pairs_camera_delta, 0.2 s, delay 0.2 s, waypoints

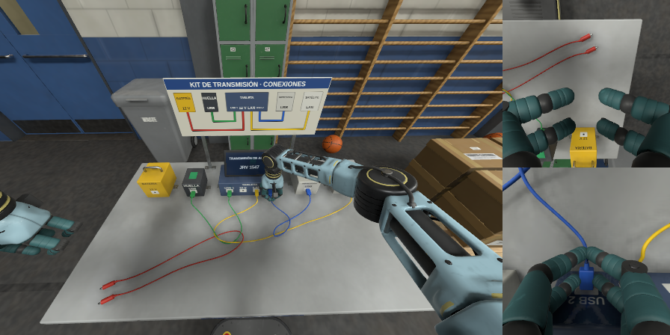R 85 119 722, 3 70 71, -100 5 -1, 0, tips 19 -5 131, 19 6 131, -19 14 131, -19 -14 131. L -431 172 373, 0 71 70, -100 0 -1, 22, tips 19 19 109, 19 -19 109, -19 -19 109, -19 19 109. Base. Camera 638, 0 -71 -70

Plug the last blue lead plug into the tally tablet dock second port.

R: position x=+1 y=-10 z=-20 rotation rx=+0.4 ry=+0.1 rz=+0.1 grip=+24 thumb thumb_x=+0 thumb_y=-15 thumb_z=+0 index index_x=+0 index_y=+14 index_z=+0 middle middle_x=+0 middle_y=+7 middle_z=+0 ring ring_x=+0 ring_y=-8 ring_z=+0 | L: position x=+0 y=-1 z=+1 rotation rx=+0.2 ry=+0.4 rz=+0.1 grip=+1 thumb thumb_x=+0 thumb_y=+0 thumb_z=+0 index index_x=+0 index_y=-1 index_z=+0 middle middle_x=+0 middle_y=-1 middle_z=+0 ring ring_x=+0 ring_y=+1 ring_z=+0 | base forward=+0 left=+0 turn_left=+0.0
